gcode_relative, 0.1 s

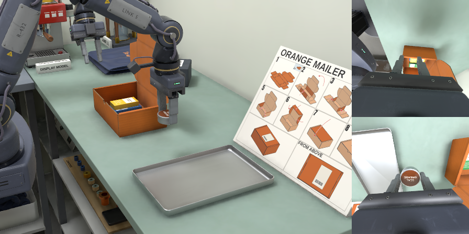R 495 -275 121, 1 0 -100, 0 100 0, 52. L 448 200 150, -1 -42 -91, 100 0 0, 35. Base. Camera 3 -1289 625, 41 81 -41, 89 -46 0

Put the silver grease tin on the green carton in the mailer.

T1 G91 G1 X-3.8 Y25.9 Z-0.7 A0.0 B0.0 C0.0 S47.7
